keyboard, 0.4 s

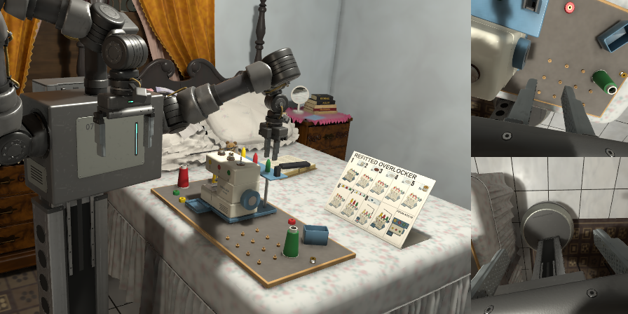R -228 309 993, -1 100 0, -69 0 -72, 110. L 170 523 1678, -1 100 0, 63 0 -77, 33. Base. Camera 1529, 2 30 95, 100 -7 0

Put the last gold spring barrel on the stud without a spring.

R> a1 L> a1 r1 B 26 0 0.7
